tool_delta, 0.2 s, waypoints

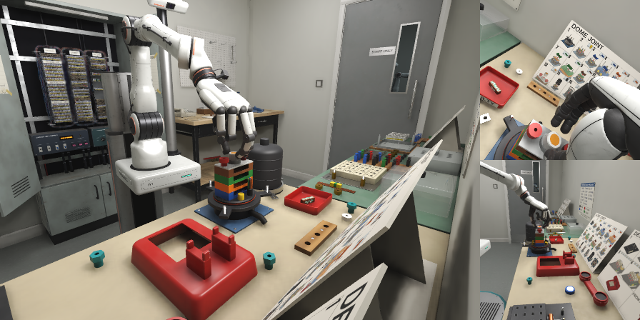R -16 168 668, 3 100 0, 73 -2 -68, 38, tips 21 37 177, 33 96 178, 9 96 178, -14 58 89, -30 55 82. Base. Camera 361, 0 29 96, 100 -1 0

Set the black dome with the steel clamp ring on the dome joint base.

R515501480501500492508t500496500i500504500m500503500r500500503l500500502 B500500500
